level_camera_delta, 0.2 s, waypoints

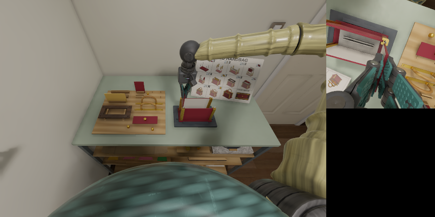R 114 508 523, 1 100 0, -100 1 0, 4. Base. Head -10 51. Camera 731, 0 78 63, 100 0 0

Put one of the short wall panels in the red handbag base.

R501525500500500501496 B500500500
